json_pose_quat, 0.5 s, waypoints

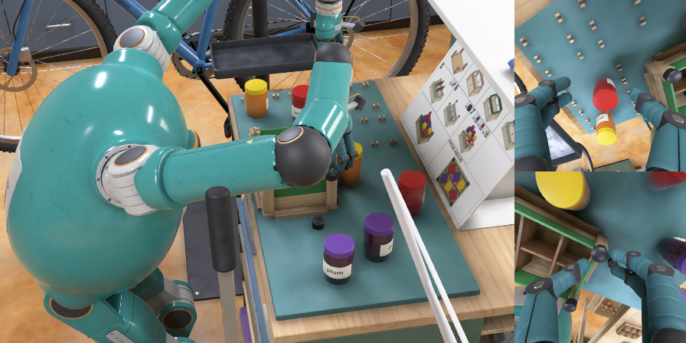R 447 -102 1016, 0 0 -100, 51 -86 0, 27, tips 0 -22 145, 12 22 146, -12 21 146. L 506 224 1048, 0 0 -100, -50 -87 0, 77, tips 0 47 145, 12 -46 146, -12 -46 147. Base. Camera 177 -1278 1935, 8 78 -62, 99 -13 -4
{"right": {"position": [0.447, -0.102, 1.016], "rotation": [0.001, 0.964, 0.266, 0.001], "gripper": 0.027, "thumb": [0.000, -0.022, 0.145], "index": [0.012, 0.022, 0.146], "middle": [-0.012, 0.021, 0.146]}, "left": {"position": [0.506, 0.224, 1.048], "rotation": [0.001, 0.967, -0.256, 0.001], "gripper": 0.077, "thumb": [0.000, 0.047, 0.145], "index": [0.012, -0.046, 0.146], "middle": [-0.012, -0.046, 0.147]}, "base": [0.000, 0.000, 0.000]}

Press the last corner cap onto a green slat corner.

{"right": {"position": [0.411, -0.155, 0.973], "rotation": [-0.001, 0.925, 0.380, -0.002], "gripper": 0.045, "thumb": [0.000, -0.031, 0.145], "index": [0.012, 0.030, 0.146], "middle": [-0.012, 0.031, 0.146]}, "left": {"position": [0.506, 0.223, 1.047], "thumb": [0.000, 0.048, 0.145], "index": [0.012, -0.047, 0.146], "middle": [-0.012, -0.047, 0.146]}}
